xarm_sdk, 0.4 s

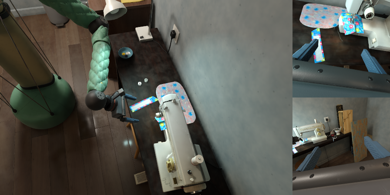R 844 -30 368, 54 84 -7, 84 -53 13, 110. L 662 711 136, 14 79 -60, 99 -17 0, 110. Camera 1024 606 965, -44 19 -88, 28 96 7
right.set_servo_cartesian([844.1, -30.0, 368.1, 119.1, -81.4, 118.4])
right.set_gripper_position(850)
left.set_servo_cartesian([662.1, 710.7, 135.6, 179.9, -53.1, 80.4])
left.set_gripper_position(850)

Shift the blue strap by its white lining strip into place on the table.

right.set_servo_cartesian([844.2, -30.0, 368.0, 118.6, -81.4, 118.8])
left.set_servo_cartesian([662.5, 709.9, 136.0, 180.0, -52.9, 80.0])
